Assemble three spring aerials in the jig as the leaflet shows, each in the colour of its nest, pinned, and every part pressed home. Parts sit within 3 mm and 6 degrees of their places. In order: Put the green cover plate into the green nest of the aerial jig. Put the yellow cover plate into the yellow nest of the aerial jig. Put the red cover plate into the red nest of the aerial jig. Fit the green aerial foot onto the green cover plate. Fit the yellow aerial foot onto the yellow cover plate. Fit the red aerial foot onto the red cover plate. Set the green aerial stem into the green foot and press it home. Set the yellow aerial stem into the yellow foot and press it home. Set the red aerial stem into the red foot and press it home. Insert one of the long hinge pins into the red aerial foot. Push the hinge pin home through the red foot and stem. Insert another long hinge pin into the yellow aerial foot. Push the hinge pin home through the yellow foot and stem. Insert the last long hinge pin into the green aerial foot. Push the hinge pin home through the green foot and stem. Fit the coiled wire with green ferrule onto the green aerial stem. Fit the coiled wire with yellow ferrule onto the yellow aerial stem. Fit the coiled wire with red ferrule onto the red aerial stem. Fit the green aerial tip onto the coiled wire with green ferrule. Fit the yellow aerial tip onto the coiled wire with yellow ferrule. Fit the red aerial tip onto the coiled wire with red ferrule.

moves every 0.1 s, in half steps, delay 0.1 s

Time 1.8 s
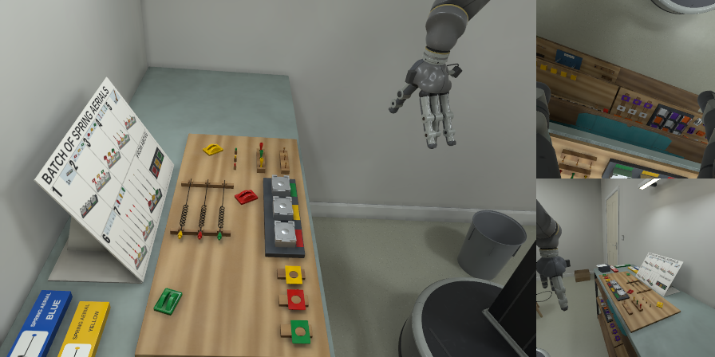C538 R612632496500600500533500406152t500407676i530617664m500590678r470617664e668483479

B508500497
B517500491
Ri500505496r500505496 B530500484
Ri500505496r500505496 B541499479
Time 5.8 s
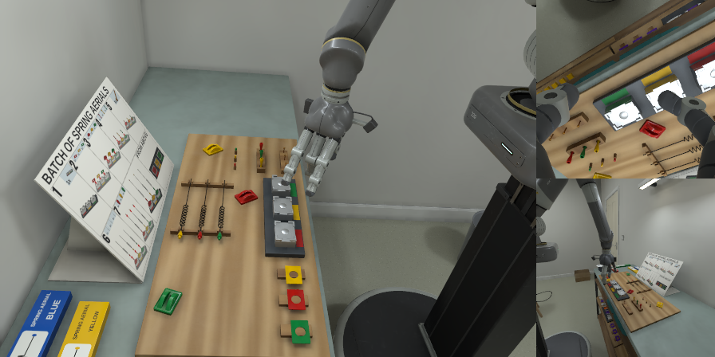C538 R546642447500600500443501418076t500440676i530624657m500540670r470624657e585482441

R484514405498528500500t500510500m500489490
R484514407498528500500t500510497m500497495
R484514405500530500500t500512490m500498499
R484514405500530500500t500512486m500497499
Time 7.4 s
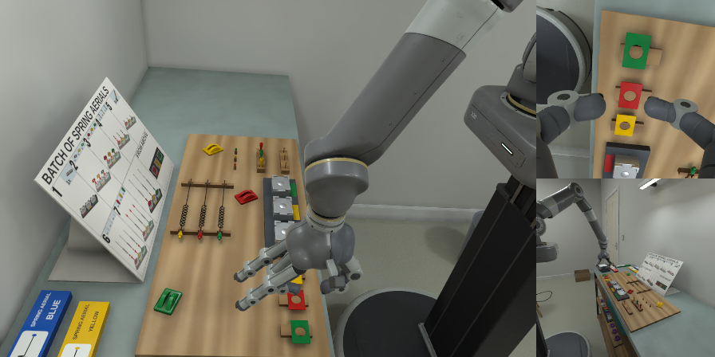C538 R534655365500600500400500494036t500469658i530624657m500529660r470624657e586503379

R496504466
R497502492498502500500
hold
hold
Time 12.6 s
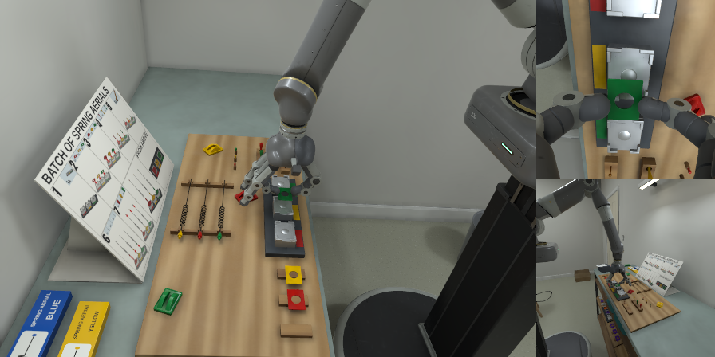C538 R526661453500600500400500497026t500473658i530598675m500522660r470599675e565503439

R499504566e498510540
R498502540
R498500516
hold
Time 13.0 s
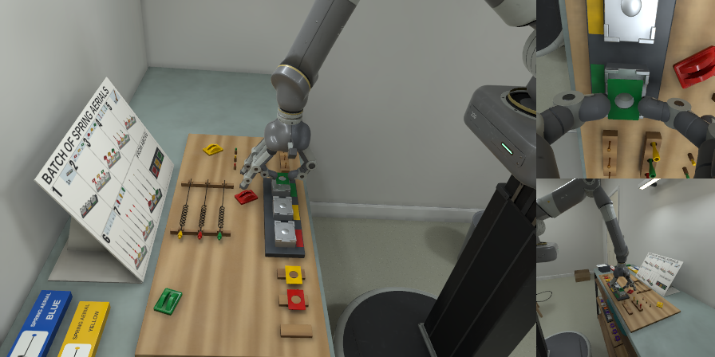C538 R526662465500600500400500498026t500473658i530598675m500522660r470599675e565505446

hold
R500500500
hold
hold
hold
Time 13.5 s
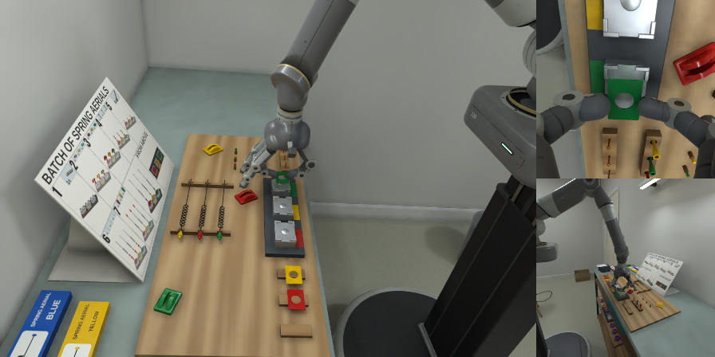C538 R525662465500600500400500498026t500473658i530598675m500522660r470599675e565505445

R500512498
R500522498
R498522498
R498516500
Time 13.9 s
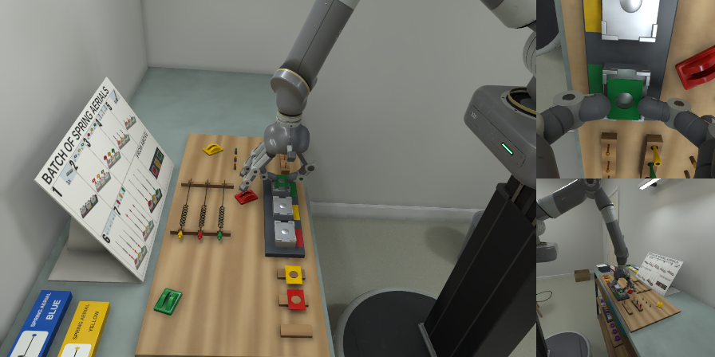C538 R525666465500600500400500498026t500473658i530598675m500522660r470599675e563507446

R500508500
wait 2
Rt500504498m500494497
Rt500501499m500498499
Rt500499500m500501500
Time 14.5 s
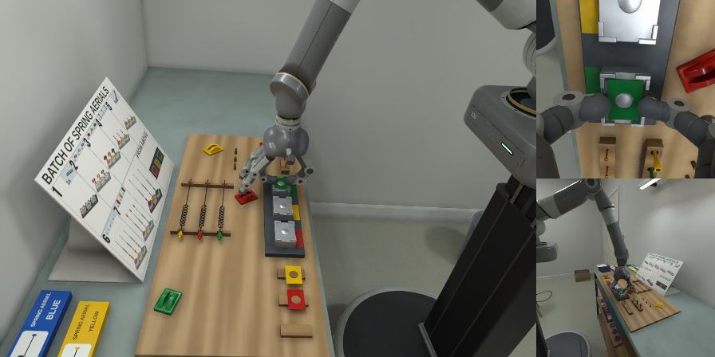C538 R525667465500600500400500498026t500473658i530598675m500522660r470599675e563508446

Rt500498500m500502500
Rt500496500m500504500
Rt500496500i500511494m500506500r500511494
Ri500518488r500515491
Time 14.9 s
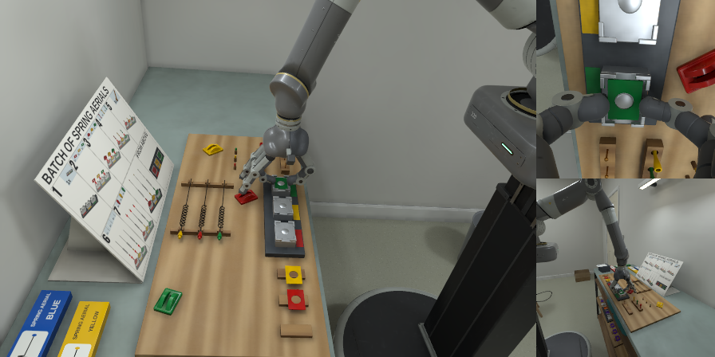C538 R525667465500600500400500498031t500471658i530599675m500525660r470599675e563508446

Ri500518488r500514491
Ri500515489r500510493
Ri500510492r500510492
R500498498i500506494r500509492
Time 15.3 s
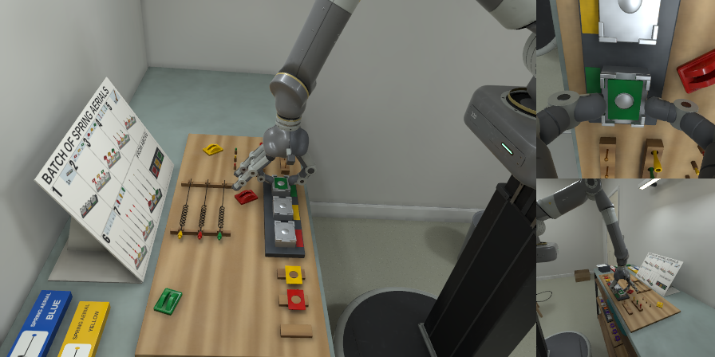C538 R525667465500600500400500498037t500469657i530619662m500529660r470616665e563508446

R500482486i500504497r500505495
R502466466r500505496
R505472433r500507494
R508492403
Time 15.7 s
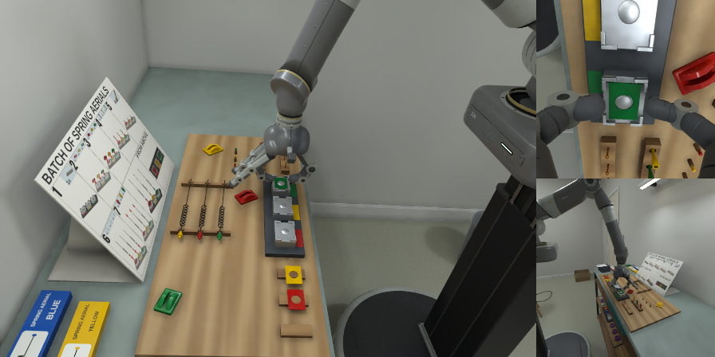C538 R526662460500600500400500498037t500468658i530625657m500529660r470619662e565503440

R506500389
R506500389
R508500390
R508500390
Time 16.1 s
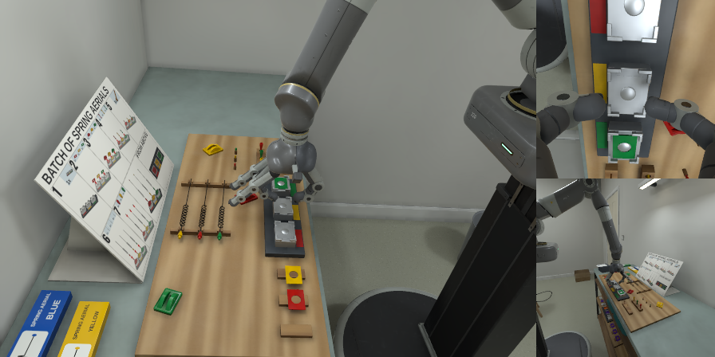C538 R527662436500600501400500498037t500468658i530624657m500529660r470625657e566502423

R506502391
R506502391
R507506393
R505508399
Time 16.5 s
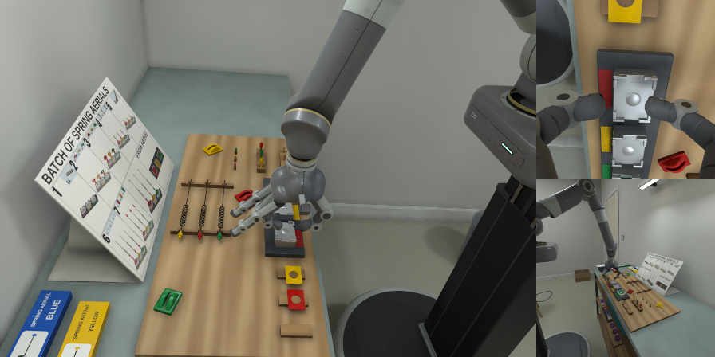C538 R529662412500600501400500498037t500468658i530624657m500529660r470625657e570503406

R505508417
R506506441
R503502470
hold
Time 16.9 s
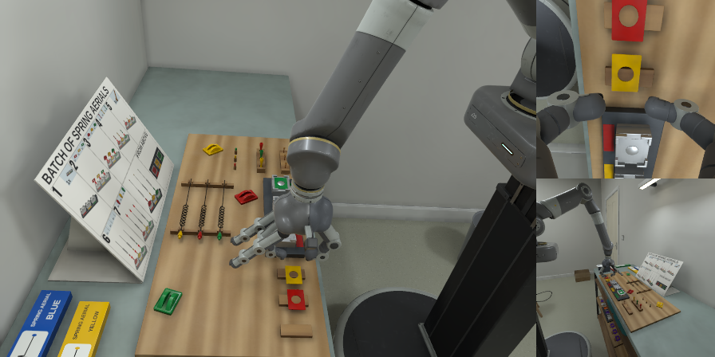C538 R531664395500600501400500498037t500468658i530624657m500529660r470625657e572505397

hold
hold
R498514498498498500500
R498530496
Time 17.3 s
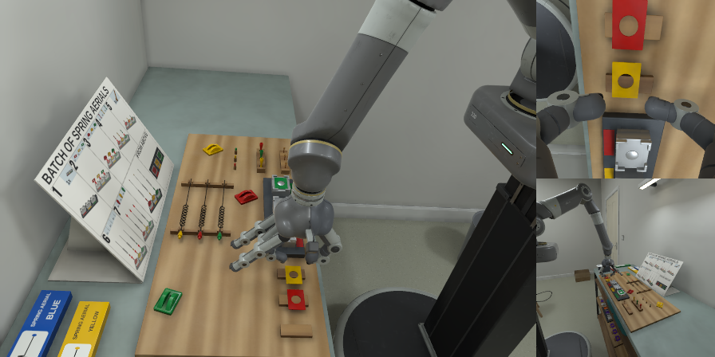C538 R531664395500600500400500497037t500468658i530624657m500529660r470625657e571506397

R500538496
R500536496
R500528498
R500520500
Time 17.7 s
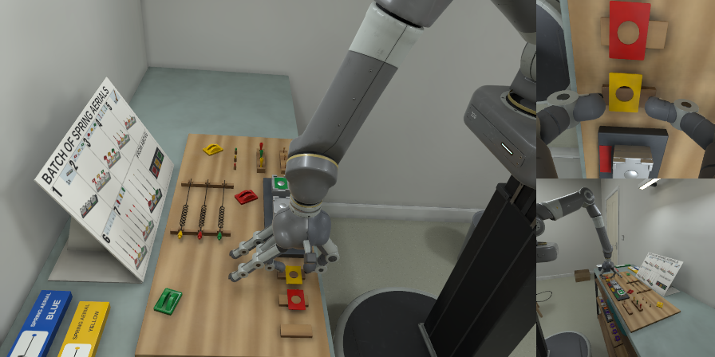C538 R530672394500600500400500497037t500468658i530624657m500529660r470625657e567512397

hold
R500504500
hold
Rm500500501
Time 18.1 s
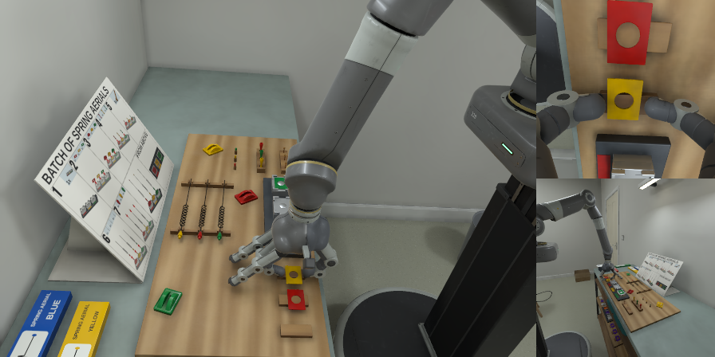C538 R530674394500600500400500497037t500469657i530624657m500529659r470625657e567513397

Rt500504500m500497501
R500502500t500505500m500496501
hold
R500500502m500496501
Rt500503501m500496501
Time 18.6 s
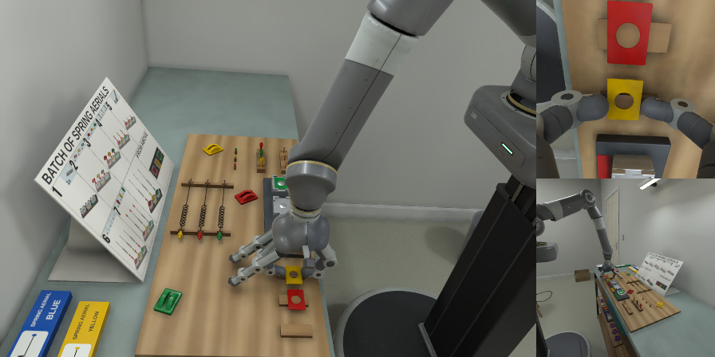C538 R530673394500600500400500497029t500473657i530624657m500525660r470625657e567512397

R500502500m500495500
Rt500503500
R500502500t500500499m500498499r500499500
Rt500501499i500496503m500495498r500497502
Rt500503498i500493506m500492497r500493506
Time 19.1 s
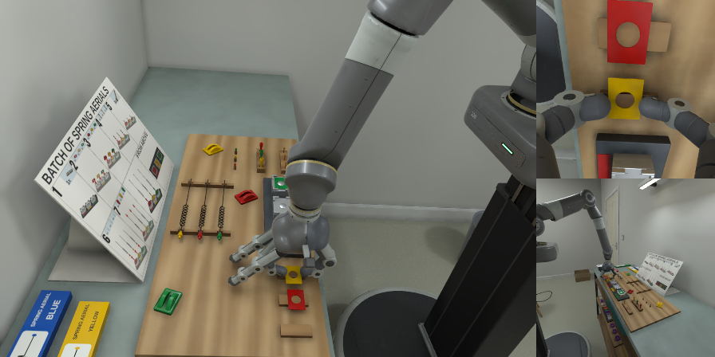C538 R530673394500600500400500497026t500473658i530624658m500523660r470623658e567512397

R502500500i500493506r500492506
Rt500505498i500492506m500492497r500492506
Ri500492506m500491497r500492506
Ri500492506r500492505
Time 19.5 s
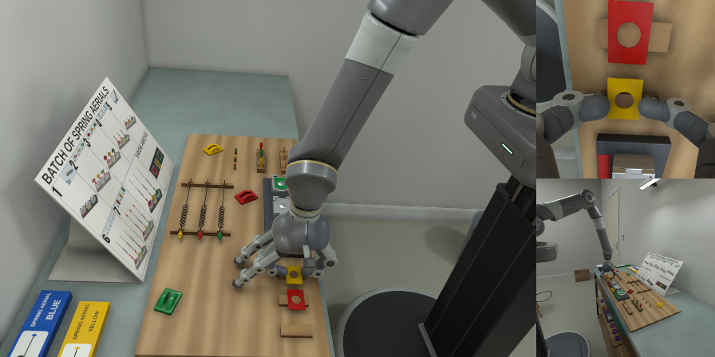C538 R531673394500600500400500497026t500473658i530614665m500522660r470614665e567512397

Ri500492505r500492505
Rt500504498i500495503m500494497r500495503
Rt500501499i500501499m500498499r500502499
Rt500499500i500505497m500501500r500505497
Rt500498500i500504497m500502500
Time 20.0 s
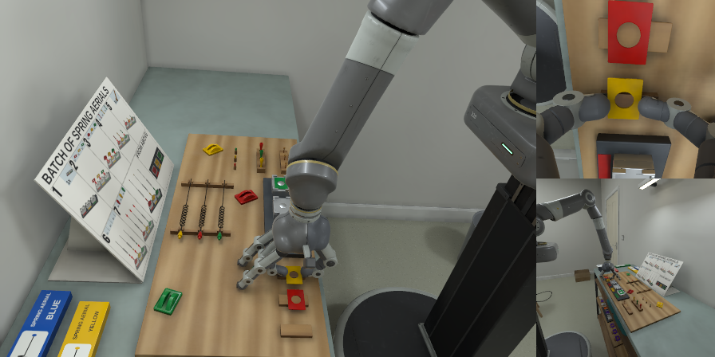C538 R531673394500600500400500497026t500473658i530610668m500522660r470610668e567512397

Rt500496500m500504500
Rt500495500i500501499m500506500
Ri500507495m500507500r500506496
Rt500497500i500509493m500506500r500509493
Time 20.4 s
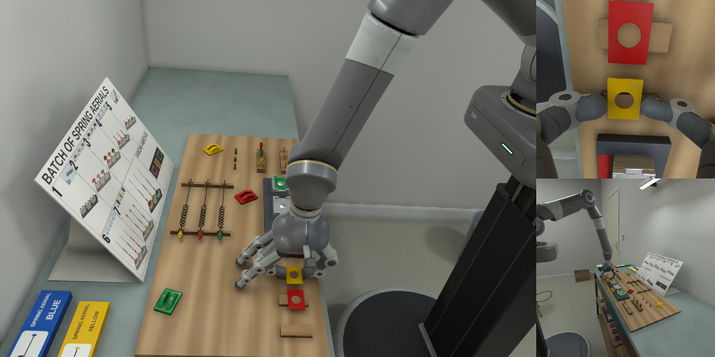C538 R531673394500600500400500497035t500469658i530614666m500527660r470614666e567512397

Ri500509493m500505500r500509493
Rt500500501i500507495r500507494
Rt500501500
Rt500501500i500502498m500501501
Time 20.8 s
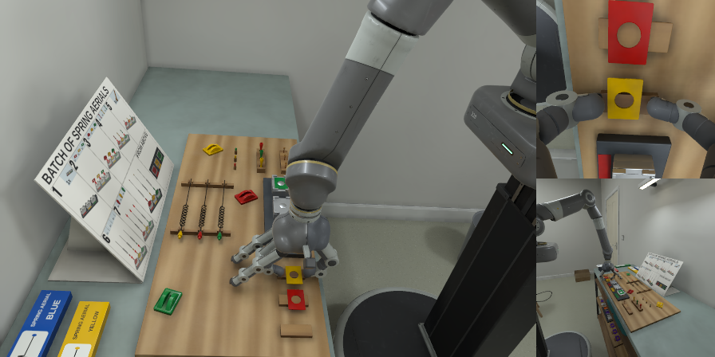C538 R531673394500600500400500497040t500468658i530624658m500531660r470623658e567512397

Rt500501500
Rt500503499i500501499m500497499r500499501
Rt500504499i500498502m500494498r500494505
Rt500505498i500494505m500492497r500493506
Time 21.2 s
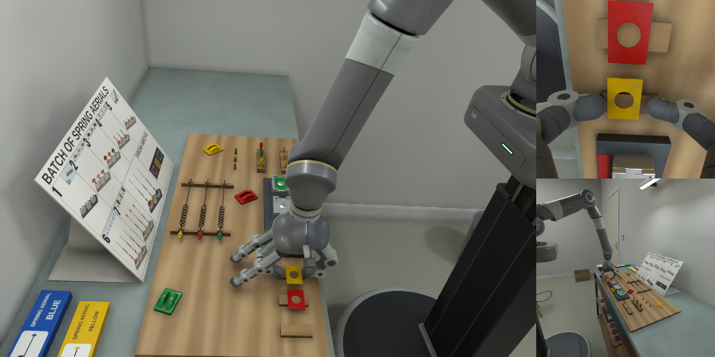C538 R531673394500600500400500497036t500470657i530620661m500529659r470622659e567512397

R500502500t500498501i500505496m500500501r500502498
Rt500497501i500505496
Ri500505496
Ri500504497
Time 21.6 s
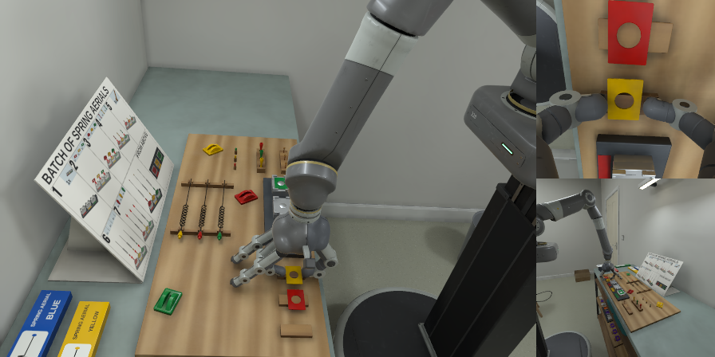C538 R530674394500600500400500497035t500470657i530623659m500528659r470624658e567512397

Rt500498501m500502501
hold
Rt500504501m500497501
Rt500505500m500496501
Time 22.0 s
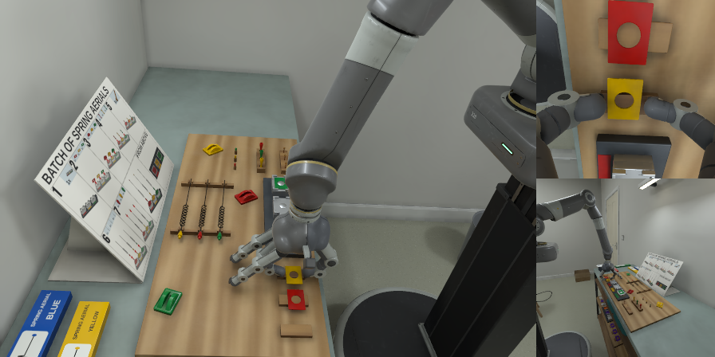C538 R531673394500600500400500497035t500469658i530624657m500528660r470624657e567512397

Rt500505500
R500504500t500504500m500495500
Rm500495500
R500502500
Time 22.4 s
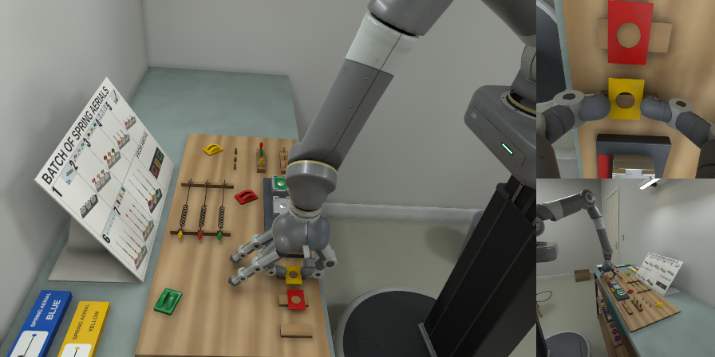C538 R530673394500600500400500497026t500474658i530625657m500523660r470624657e567512397

Rt500499499m500498499
Rt500501499i500496504m500496498r500497503
Rt500503498i500493506m500493497r500493506
Ri500493506m500493497r500493506
Rt500505498i500492506m500492497r500492506
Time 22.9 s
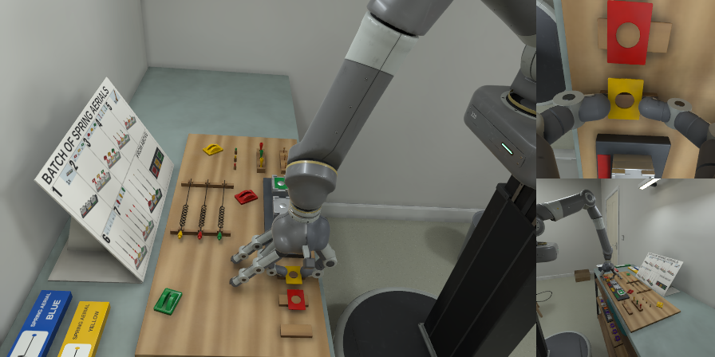C538 R530673394500600500400500497026t500473657i530619662m500523660r470619662e567512397

Ri500492506r500492506
Ri500492506r500492506
Ri500492505r500492505
Ri500492505r500492505
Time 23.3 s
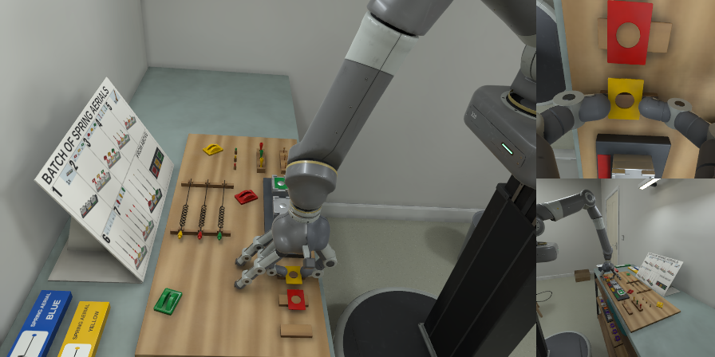C538 R530673394500600500400500497026t500473657i530610668m500523660r470610668e567512397

R500496500i500492505r500492505
R500478500i500492505r500492505
R501456506i500493504r500492505
R499446532
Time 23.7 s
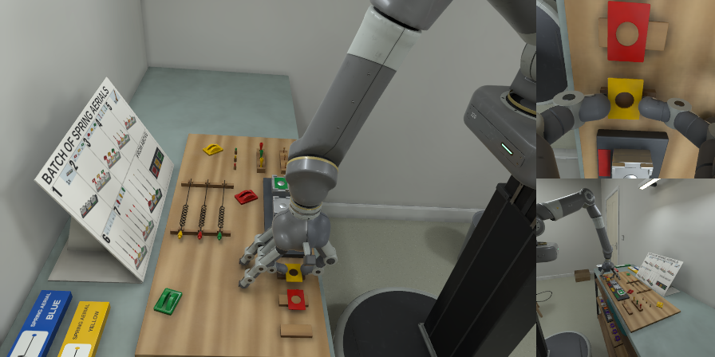C538 R530669395500600500400500497026t500473658i530602674m500523660r470601674e569508398

R497448563
R491466589i500497501r500498501
R491484602
R491496608
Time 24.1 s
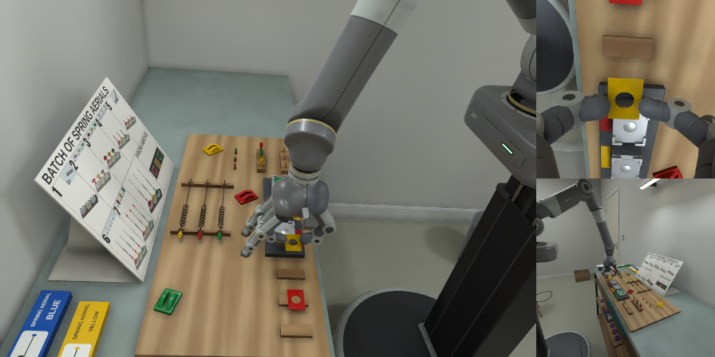C538 R529661412500600500400500497026t500473658i530598675m500523660r470598675e569501410

R491500606i500497501
R491504606
R493506599
R495506581
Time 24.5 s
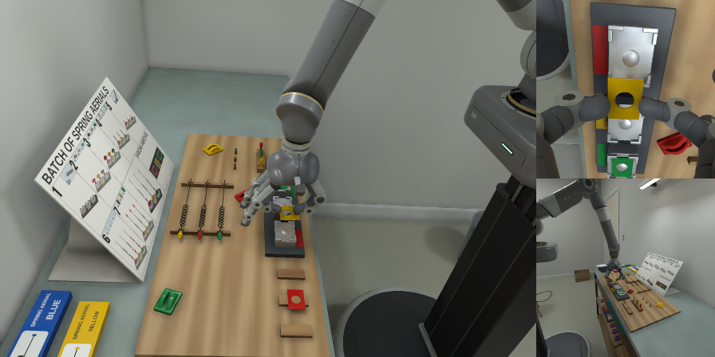C538 R527661435500600499400500497026t500473658i530595676m500523660r470598675e566502427

R496504557
R497502528
hold
hold
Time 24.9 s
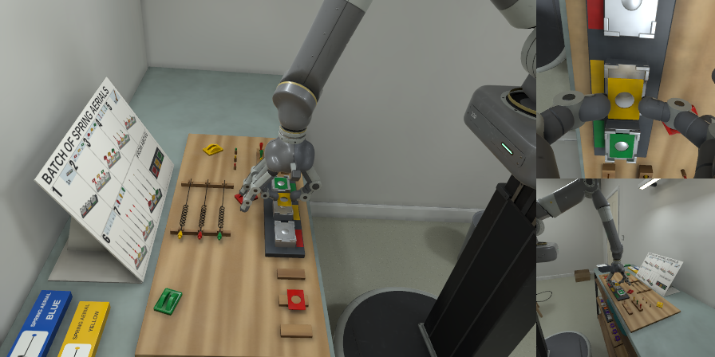C538 R526662443500600499400500497026t500473658i530595676m500523660r470598675e565503433

hold
R500512500
R500522500500504500500
R500524498
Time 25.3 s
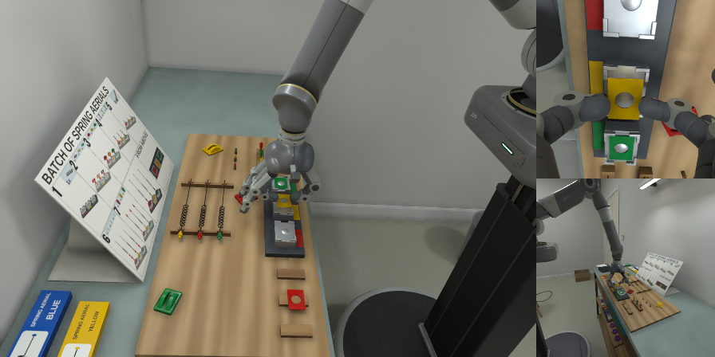C538 R526664443500600500400500498026t500473658i530595676m500523660r470598675e564505432

R500518498
hold
hold
R500500500
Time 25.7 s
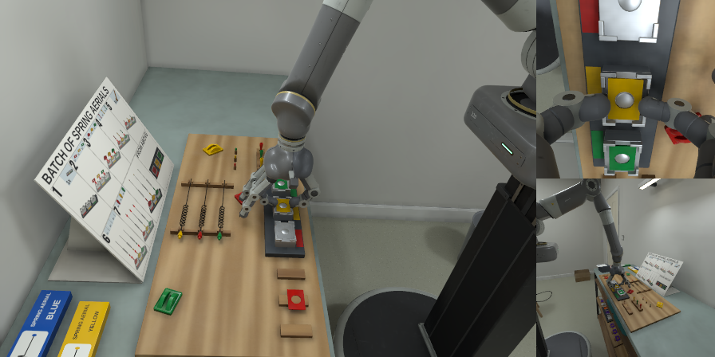C538 R526667443500600500400500499026t500473658i530595676m500523660r470598675e563506433

hold
Rt500503499m500494498
Rt500501499m500498499
Rt500499500m500501500
Rt500498500m500502500
Rt500496500m500504500
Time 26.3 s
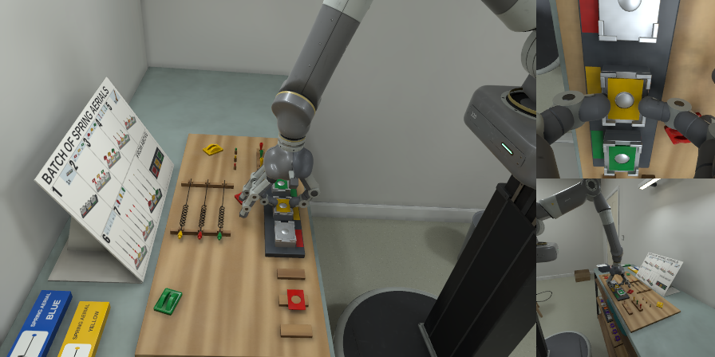C538 R526667443500600500400500498026t500473658i530595676m500523660r470598675e563507433

Rt500496500i500512494m500505500r500511494
Ri500517491r500516490
Ri500517490m500503500r500515490
Ri500516489r500513491
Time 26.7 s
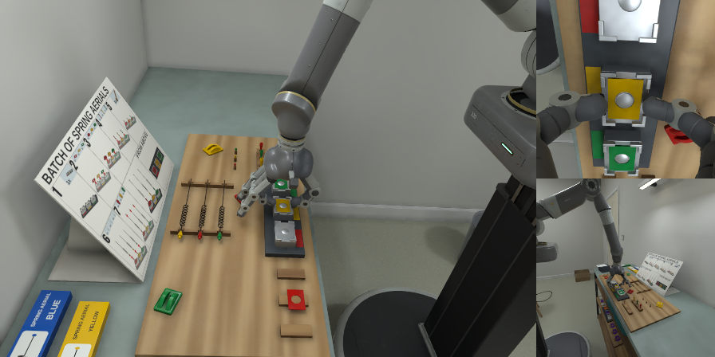C538 R526667443500600500400500498035t500469657i530607670m500528660r470609669e563507433

Ri500514490r500512490
R500496498i500510492r500509492
R501480488i500506495
R503466472r500505496
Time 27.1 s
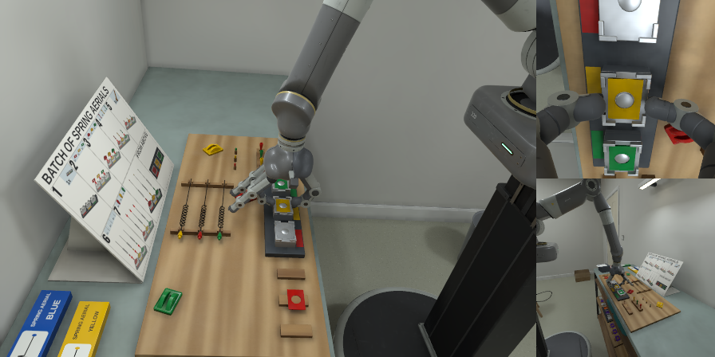C538 R526666442500600500400500499037t500469658i530622659m500529660r470619662e564505432

R504474439r500505496
R505490411
R507500397r500504497
R507500395
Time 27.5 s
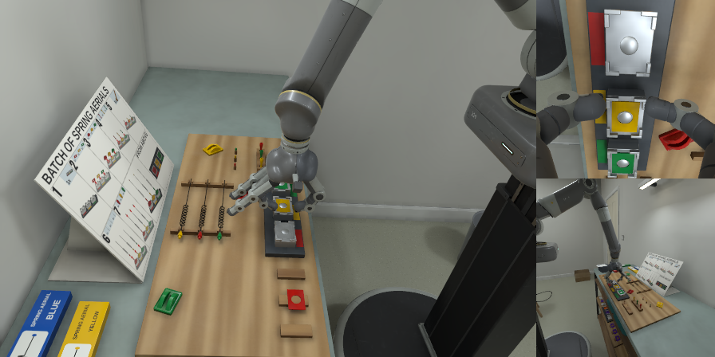C538 R527662427500600500400500499037t500469658i530625657m500529660r470623658e567502419

R507500397
R507500397500498500500
R507502395
R507504397e523512419
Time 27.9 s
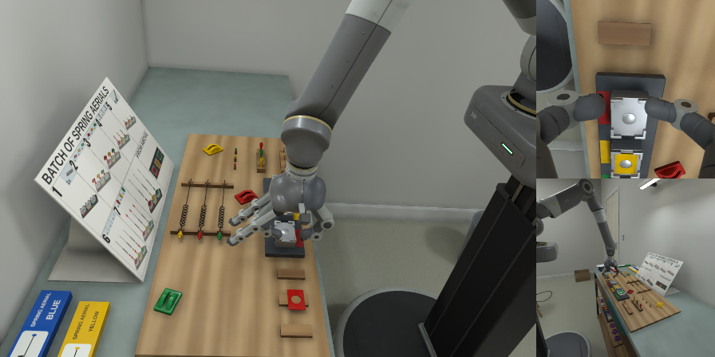C538 R529662404500600500400500498037t500469658i530625657m500529660r470624658e571503403

R505506401e524516423
R506508405e521516435
R504506423e517514452
R506506447e512512466
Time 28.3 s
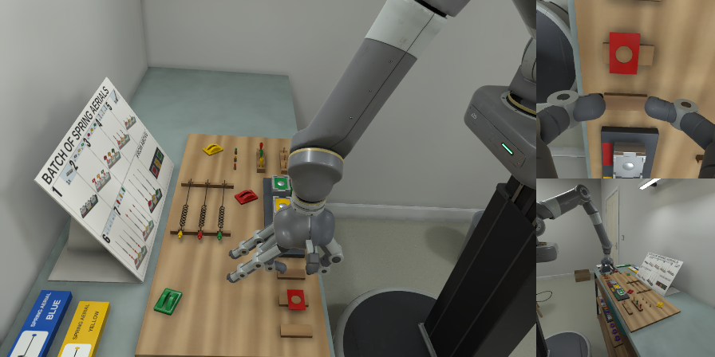C538 R530663383500600500400500498037t500469658i530625657m500529660r470624658e576507388

R503504474e506506483
R499500492500500500500e502502496
Re498500502
hold
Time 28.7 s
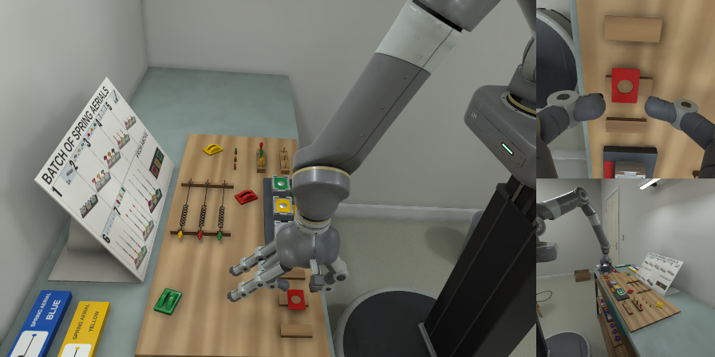C538 R531664378500600501400500498037t500469658i530625657m500529660r470624658e577507385

R500502500
R500514502
R501528506
R501536506
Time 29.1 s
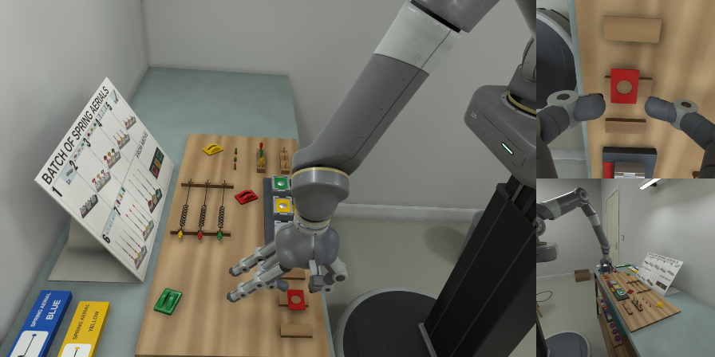C538 R531666378500600500400500498037t500469658i530625657m500529660r470624658e575510385

R500536504
R500530502
R500520500
R500510500
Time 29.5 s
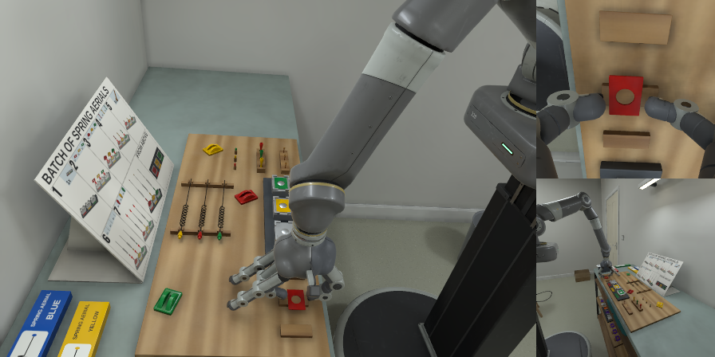C538 R531673379500600500400500498037t500469658i530625657m500529660r470624658e572515385

hold
hold
Rt500505500m500496501
hold
R502502500m500496501
